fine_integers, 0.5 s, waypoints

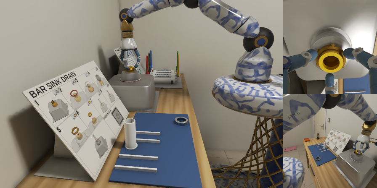R 652 -84 1001, 0 1 -100, -82 57 0, 55, tips 0 -34 147, 32 18 147, -31 18 147. Base. Camera 433 873 1202, 15 -92 -35, -99 -15 -4
65227,-8439,100058,-14608,27753,69,5475,0,-3418,14660,3167,1761,14665,-3102,1768,14689,0,0,0

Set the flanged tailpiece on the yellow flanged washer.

65087,-7821,102605,-14609,27751,68,5461,0,-3486,14654,3052,1744,14665,-3075,1742,14688,2,5,0
